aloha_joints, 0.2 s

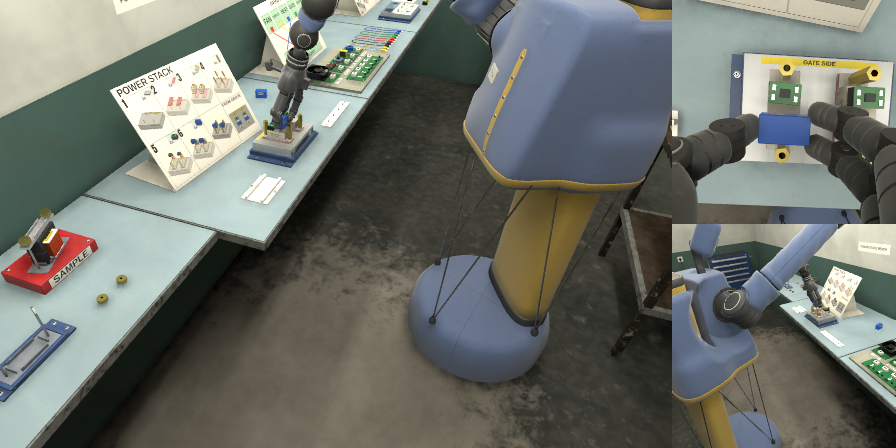R joints 128 21 -127 114 -64 8 -68, 759 -107 940, 26 -13 -96, -44 -90 0, 37, tips 0 -30 177, 15 29 178, -15 29 178. Torso joints 562. Base. Camera 751 1185 1579, -10 -77 -63, -99 11 3
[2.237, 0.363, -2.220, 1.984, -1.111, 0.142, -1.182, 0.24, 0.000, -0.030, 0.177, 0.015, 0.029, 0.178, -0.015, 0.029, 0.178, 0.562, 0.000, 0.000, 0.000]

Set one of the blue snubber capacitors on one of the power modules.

[2.231, 0.366, -2.220, 1.987, -1.107, 0.135, -1.179, 0.14, 0.000, -0.019, 0.174, 0.015, 0.020, 0.176, -0.015, 0.021, 0.176, 0.562, 0.000, 0.000, 0.000]
